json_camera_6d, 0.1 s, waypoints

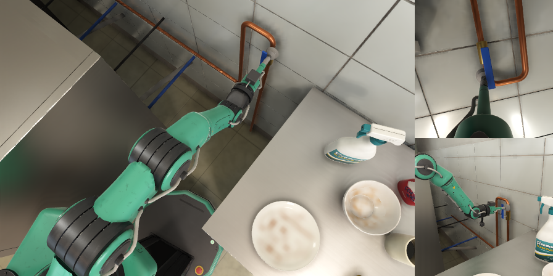R 212 -278 792, 56 -76 33, -82 -56 11, 40. Camera 1730, -10 -24 -96
{"arm": {"position": [0.212, -0.278, 0.792], "rotation": [-0.099, 0.331, 0.939, -0.825, -0.555, 0.109], "gripper": 0.040}}

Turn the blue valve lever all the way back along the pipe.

{"arm": {"position": [0.204, -0.285, 0.788], "rotation": [-0.089, 0.335, 0.938, -0.825, -0.552, 0.119], "gripper": 0.040}}
